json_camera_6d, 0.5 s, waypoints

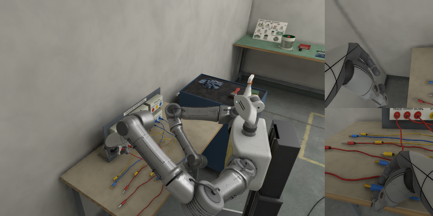R 43 455 1443, -37 93 5, -79 -34 51, 6, tips 17 35 122, 18 68 124, 6 47 80, -10 43 72. L -186 189 1010, -2 73 68, 100 -2 5, 10, tips 17 -32 122, 18 -70 124, 7 -47 80, -11 -43 71. Base. Camera 1171, 1 -84 -54
{"right": {"position": [0.043, 0.455, 1.443], "rotation": [-0.487, -0.150, -0.860, -0.792, -0.339, 0.507], "gripper": 0.006, "thumb": [0.017, 0.035, 0.122], "index": [0.018, 0.068, 0.124], "middle": [0.006, 0.047, 0.080], "ring": [-0.010, 0.043, 0.072]}, "left": {"position": [-0.186, 0.189, 1.010], "rotation": [-0.049, -0.684, 0.728, 0.999, -0.022, 0.046], "gripper": 0.010, "thumb": [0.017, -0.032, 0.122], "index": [0.018, -0.070, 0.124], "middle": [0.007, -0.047, 0.080], "ring": [-0.011, -0.043, 0.071]}, "base": [0.000, 0.000, 0.000]}

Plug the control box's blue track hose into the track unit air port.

{"right": {"position": [0.043, 0.458, 1.444], "rotation": [-0.498, -0.146, -0.855, -0.787, -0.337, 0.516], "gripper": 0.000, "thumb": [0.018, 0.041, 0.121], "index": [0.020, 0.059, 0.122], "middle": [0.006, 0.047, 0.079], "ring": [-0.010, 0.043, 0.070]}, "left": {"position": [-0.187, 0.190, 1.009], "rotation": [-0.050, -0.684, 0.728, 0.999, -0.022, 0.048], "gripper": 0.009, "thumb": [0.017, -0.031, 0.122], "index": [0.018, -0.070, 0.123], "middle": [0.007, -0.047, 0.081], "ring": [-0.011, -0.044, 0.072]}, "base": [0.000, 0.000, 0.001]}
